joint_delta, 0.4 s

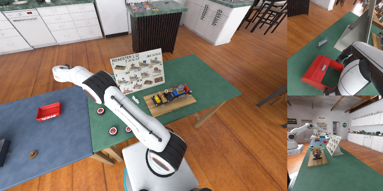R joints -32 56 58 -66 95 105, 741 245 49, 19 2 -98, 6 -100 -1, 59, tips 21 11 177, 22 122 178, 9 62 96, -14 57 85, -30 57 77. Torso joints 524. Base. Camera 12 129 733, 56 -24 -79, -39 -92 0

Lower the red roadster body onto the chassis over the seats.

R543442440522629230485t501526498i502474498m501501495r499501496l500501496
